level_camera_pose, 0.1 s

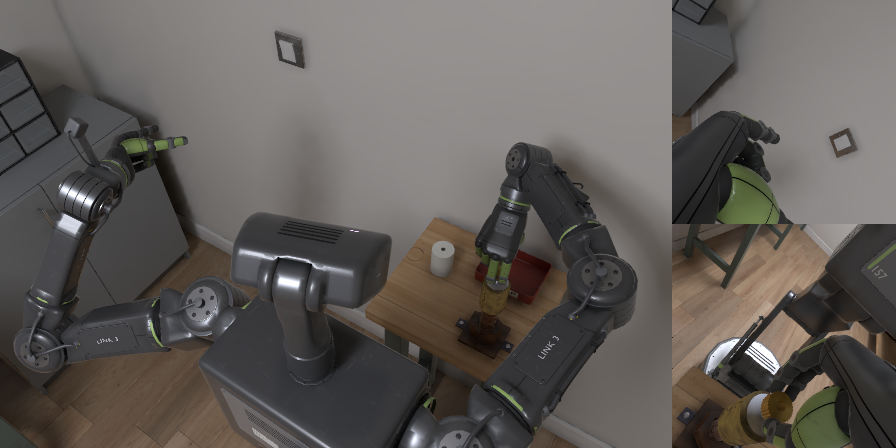R 265 901 669, 0 100 0, -50 1 -87, 22, tips 16 28 124, 24 64 125, 6 65 125, -10 43 56, -22 42 51. L -358 640 819, 73 18 65, 68 -27 -69, 72, tips 15 12 123, 15 -105 124, 6 -43 74, -10 -40 66, -21 -39 60. Base. Camera 1146, -5 74 67, 100 7 0
R566725417500600500450501413022t500500500i500500500m500500500r500500500l500500500 L411660455573518565568473431072t500500500i500500500m500500500r500500500l500500500 B500500500

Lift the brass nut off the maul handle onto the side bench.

R568722418500600500440500420007t501519494i498491497m500492496r500499500l501499501 Li500500501r500500501
